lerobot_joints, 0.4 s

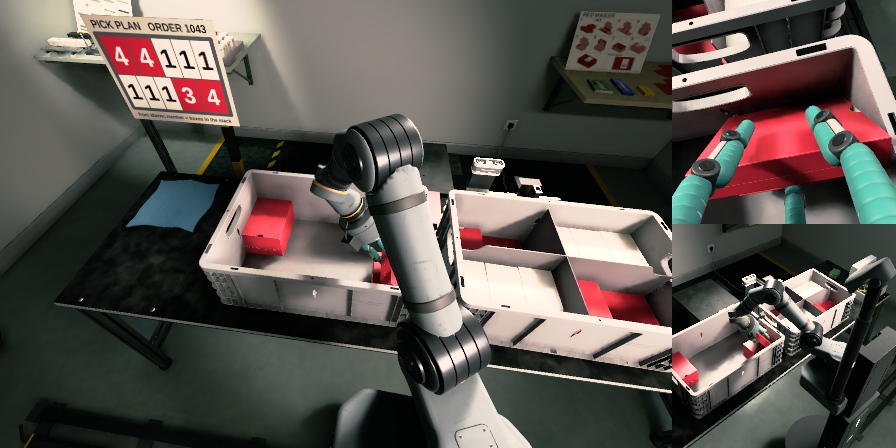R joints -22 -15 38 109 -53 70 -80, 501 106 205, 2 -58 -82, -85 -44 28, 62. Torso joints 740. Base. Head 10 49. Camera 17 183 871, 65 12 -75, 17 -98 0
{"j1.pos": -22.3, "j2.pos": -14.8, "j3.pos": 37.8, "j4.pos": 109.0, "j5.pos": -52.8, "j6.pos": 70.2, "j7.pos": -80.3, "grip.pos": 49, "t1.pos": 739.6, "forward.pos": 0.0, "left.pos": 0.0, "turn_left.pos": 0.0, "pan.pos": 10.0, "tilt.pos": 48.6}

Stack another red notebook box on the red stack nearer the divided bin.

{"j1.pos": -21.8, "j2.pos": -14.8, "j3.pos": 37.4, "j4.pos": 109.4, "j5.pos": -51.5, "j6.pos": 68.7, "j7.pos": -80.6, "grip.pos": 90, "t1.pos": 739.6, "forward.pos": 0.0, "left.pos": 0.0, "turn_left.pos": 0.0, "pan.pos": 10.0, "tilt.pos": 48.6}
